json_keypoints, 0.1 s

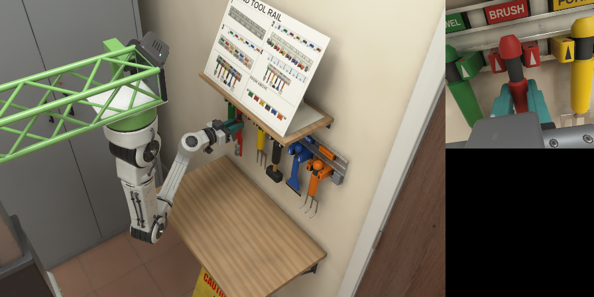R 805 164 362, 100 2 0, 2 -100 0, 23. Base. Camera 54 -841 1375, 41 61 -68, 83 -56 0
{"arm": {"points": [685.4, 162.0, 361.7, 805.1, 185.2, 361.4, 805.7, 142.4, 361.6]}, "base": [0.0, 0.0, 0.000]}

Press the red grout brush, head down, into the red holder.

{"arm": {"points": [705.0, 162.3, 362.7, 824.8, 174.1, 363.1, 825.2, 154.0, 363.1]}}
